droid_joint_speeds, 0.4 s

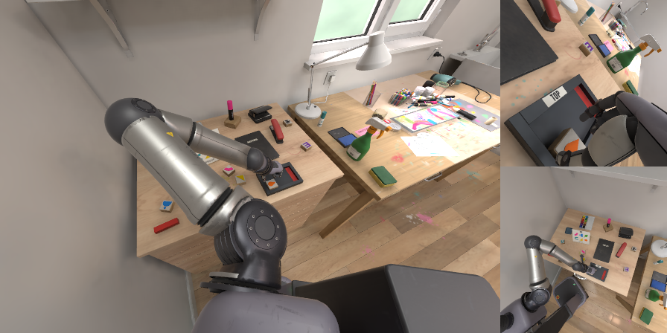R joints 117 24 -70 139 -49 18 134, 21 -469 853, 1 -1 -100, -81 -59 0, 31, tips 12 9 104, 13 68 105, 5 36 61, -8 34 54. Torso joints 742. Base. Head -83 52. Camera 59 -77 1408, 7 -61 -79, -99 -12 0

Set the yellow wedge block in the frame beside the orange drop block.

[-0.38, 0.04, -0.15, -0.09, 0.25, 1.21, -0.98, 0.53, -0.001, -0.013, 0.000, 0.000, 0.015, 0.000, 0.000, 0.000, 0.000, 0.000, 0.000, 0.000, 0.000, 0.000, 0.000, 0.000, 0.00, 0.00]
